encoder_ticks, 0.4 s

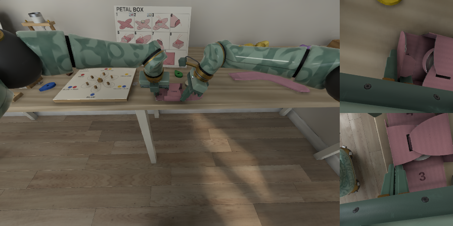R joints 115 27 -104 78 -84 69 -65, 642 -67 22, 6 45 -89, 100 -1 6, 1. L joints 122 10 -114 74 -114 77 43, 684 52 19, 36 3 -93, -1 -100 -4, 1. Torso joints 151. Base. Head -1 48. Camera 236 -1 379, 67 -1 -75, -2 -100 0
3357,2355,862,2936,1094,2829,1306,1,3432,2159,751,2890,756,2925,2541,1,151,0,0,2048,2036,2597

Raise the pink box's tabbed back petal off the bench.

3355,2355,863,2935,1095,2827,1305,0,3436,2152,749,2883,757,2934,2534,0,151,0,0,2048,2037,2596
